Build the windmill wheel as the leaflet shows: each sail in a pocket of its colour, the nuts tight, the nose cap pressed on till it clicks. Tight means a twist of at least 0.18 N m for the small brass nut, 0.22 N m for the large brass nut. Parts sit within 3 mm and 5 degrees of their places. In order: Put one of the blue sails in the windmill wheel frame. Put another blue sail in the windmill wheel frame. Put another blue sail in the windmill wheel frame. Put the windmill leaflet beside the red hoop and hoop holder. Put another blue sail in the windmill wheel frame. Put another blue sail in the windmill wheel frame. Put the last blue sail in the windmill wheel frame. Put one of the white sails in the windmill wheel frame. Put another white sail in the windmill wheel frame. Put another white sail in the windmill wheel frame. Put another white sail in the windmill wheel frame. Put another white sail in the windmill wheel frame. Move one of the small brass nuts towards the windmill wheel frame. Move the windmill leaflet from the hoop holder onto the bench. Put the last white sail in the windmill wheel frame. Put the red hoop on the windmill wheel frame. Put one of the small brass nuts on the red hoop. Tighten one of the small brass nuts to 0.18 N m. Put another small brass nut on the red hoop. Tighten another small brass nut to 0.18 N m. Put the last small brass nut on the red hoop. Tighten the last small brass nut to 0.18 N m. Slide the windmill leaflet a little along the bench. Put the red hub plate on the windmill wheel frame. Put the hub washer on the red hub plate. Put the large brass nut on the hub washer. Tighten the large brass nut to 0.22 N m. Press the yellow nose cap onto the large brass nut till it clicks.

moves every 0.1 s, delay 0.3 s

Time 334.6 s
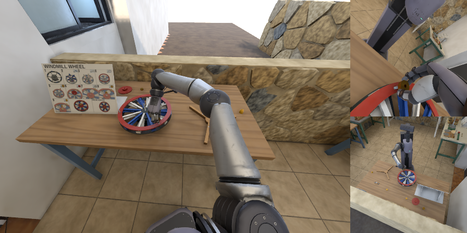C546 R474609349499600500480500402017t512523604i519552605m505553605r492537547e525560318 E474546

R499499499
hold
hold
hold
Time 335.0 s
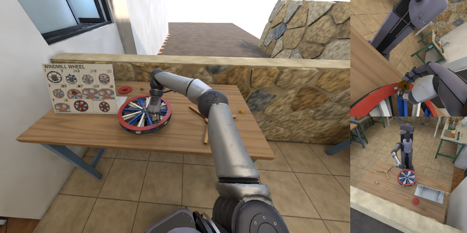C546 R474609349499600500481500402017t512523604i519552605m505553605r492537547e524560318 E474546

R500499498
hold
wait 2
R500502499500500499500
R501504500499500499500
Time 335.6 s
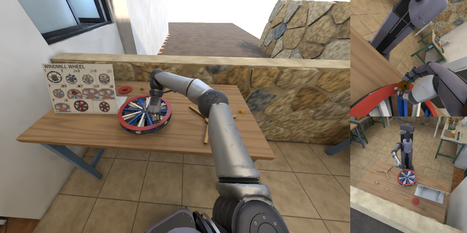C546 R474609349499600500481500402017t512523604i519552605m505553605r492537547e524560318 E474546

R501507500
R501508499
R500509499
R500508498
hold
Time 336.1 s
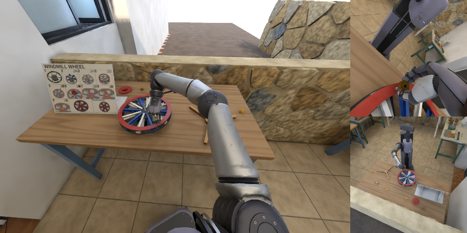C546 R474611349500600499481499402017t512523604i519552605m505553605r492537547e524561318 E474546

hold
hold
hold
Re501505502
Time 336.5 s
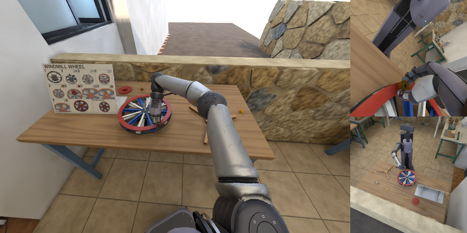C546 R474614349500600499481499402017t512523604i519552605m505553605r492537547e524562319 E474546

hold
Re503511503
R499499499500508500500
R499500499501527500500
R499499499501548499500
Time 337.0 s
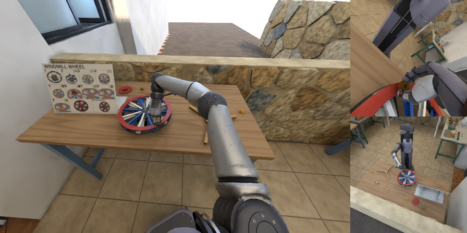C546 R474614349500600499481499402017t512522604i519552605m505553605r492537547e525564319 E474546

R500499499501562499500
R500499500500567500500
R500500500500569500500
R500500500500569501500e554485480
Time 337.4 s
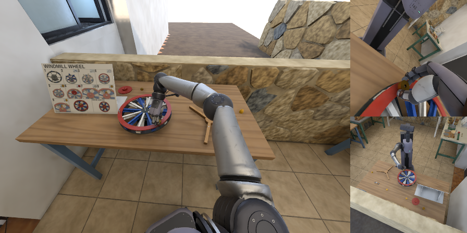C546 R474614349501600500459500409017t512522604i519552605m505553605r492537547e531564319 E474546

R500500500500569501500t503517495
R500500500500568501500
R500500500500564501500
R499500499500560501500
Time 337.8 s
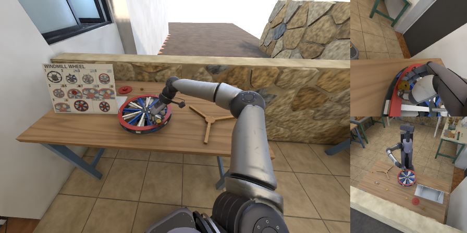C546 R474614349502600500407502463017t511523604i519552605m505554605r492537547e550559315 E474546

R499500499501555500500
R500500499501552500500
R501500499501550500500
R502500499500550500500e392441443
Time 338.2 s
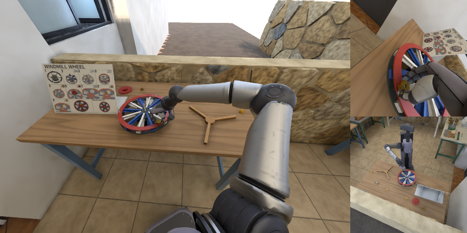C546 R473614349501600499409501542017t512523604i519552605m505553605r492537547e553540305 E474546

R503499500500551499500
R503499500501555499500e409485452
R503499499501561499500
R502499499502566499500
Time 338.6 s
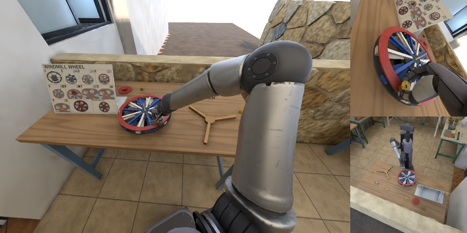C546 R473614349500600499440501580017t511523604i519551605m505554605r492537547e530522293 E474546

R501500498501568499500e455515491
R501500498501569499500e468520506
R501500498500568499500e480524521
R501500498500568499500e482528527
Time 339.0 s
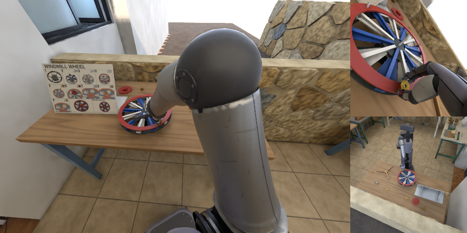C546 R474614350499600499511501599017t513523604i519552605m505553605r492537547e501520279 E474546

R500500497500568500500e484532530
R500500497500568500500e488536534
R500500497500568500500
R500500497499568500500
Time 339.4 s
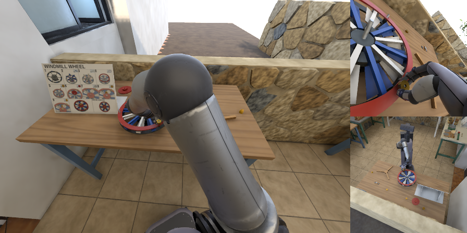C546 R474614350500600500572500570017t513523604i519552605m505553605r492537547e496526284 E474546

R499500497499568499500
R499500497499558499500
R499500498500538499500
R499500498500518500500m500491497
